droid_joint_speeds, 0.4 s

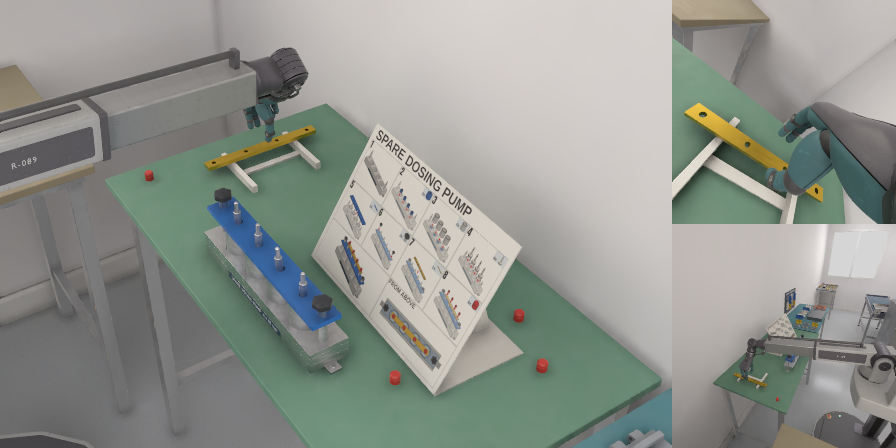R joints -10 85 304 37 -81 -87, 798 245 70, 0 0 -100, -5 100 0, 50, tips 14 15 122, 24 80 123, 6 80 123, -8 32 78, -18 32 70. Torso joints 695. Base. Camera 87 -1389 1220, 38 68 -63, 87 -49 -1

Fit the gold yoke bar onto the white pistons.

[0.00, -0.03, 0.009, 0.00, 0.02, -0.03, 0.47, 0.000, 0.000, 0.000, 0.000, 0.000, 0.000, 0.000, 0.000, 0.000, 0.000, 0.000, 0.000, 0.000, 0.000, 0.000, 0.000, 0.000, 0.000, 0.000]
